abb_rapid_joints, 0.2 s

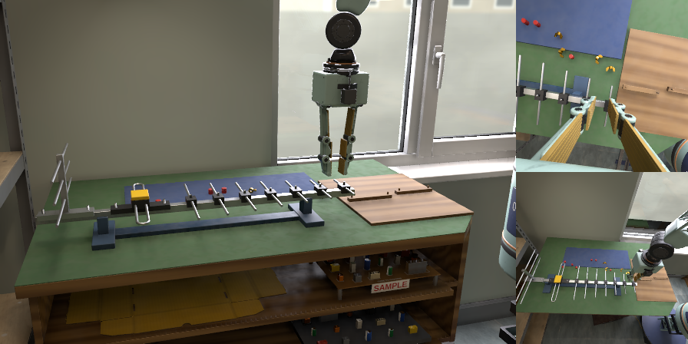R joints 24 33 131 0 16 63, 544 -228 931, 1 0 -100, -100 -5 -1, 33. Torso joints 157. Base. Camera 1046 933 1293, -23 -93 -29, -97 24 0
MoveAbsJ [23.8,32.7,131.4,-0.3,15.5,63.4], vmax, fine, tool0;
g_MoveTo 33.0;
Set_torso [157.3];
Set_base [0.0,0.0,0.0];

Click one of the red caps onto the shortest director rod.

MoveAbsJ [25.3,35.2,124.3,0.2,20.5,57.5], vmax, fine, tool0;
Set_base [-0.1,0.0,0.0];
